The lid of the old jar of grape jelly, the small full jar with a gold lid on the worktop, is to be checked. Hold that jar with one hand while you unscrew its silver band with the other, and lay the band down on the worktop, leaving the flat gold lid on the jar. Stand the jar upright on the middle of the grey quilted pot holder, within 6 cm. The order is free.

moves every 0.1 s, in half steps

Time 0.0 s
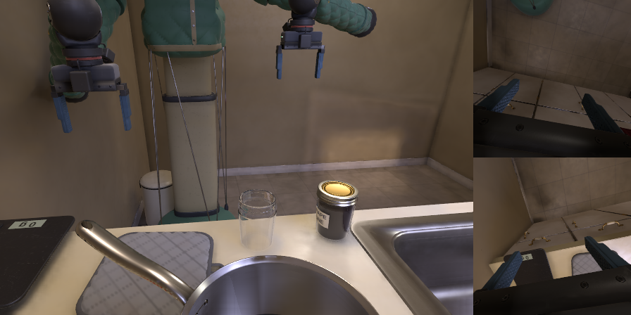C523 R431549400500600500599500512110e367539500 L551535483500600500599500511110e629491582

R497496503500500500483 L497496503500500500483
R526500493493498498500 L497496497500504500500
R570504479482494495500 L496496490500510500500
R599506472475488499500 L498496477500518500500
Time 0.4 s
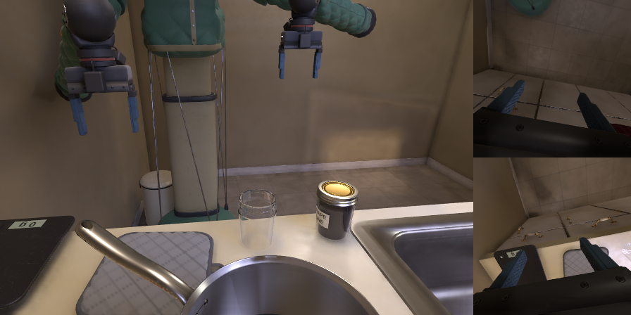C523 R440550397502600492599500515093e370539499 L551534481500600500600500506093e628491581

R602506472473484506500 L499496466500526500500
R585502477475480514500 L498494459500532500500
R564500487481476523500 L496492457499534499500
R541498492486476529500 L495492459499534499500
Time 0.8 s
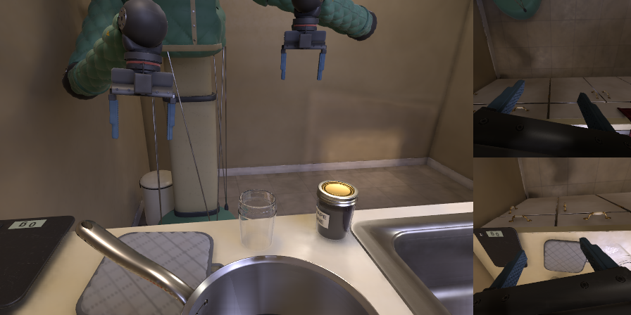C523 R457551392491597476595516529093e379536495 L551534472500600500599500483093e626494574

R534496496489476529500 L495492459499534499500
R530494497489476529500 L495492459500534500500
R531494499490476531500 L496492457500534500500
R530494497490476531500 L498494456499532501500
